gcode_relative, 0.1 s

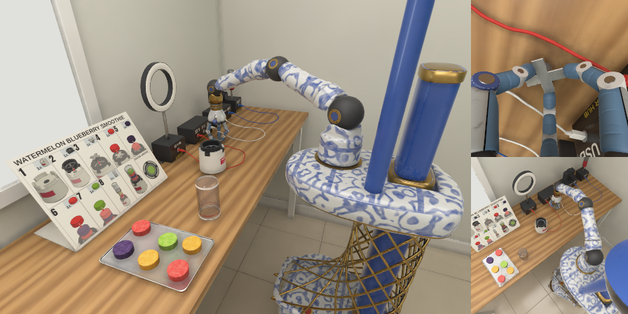R 651 -174 29, -1 -1 -100, 99 -12 0, 39, tips 0 -28 147, 24 14 146, -24 14 146. Base. Camera 2 920 585, 40 -79 -47, -90 -44 -3

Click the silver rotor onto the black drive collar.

G91 G1 X0.0 Y0.0 Z0.0 A0.0 B0.0 C0.0 S24.3
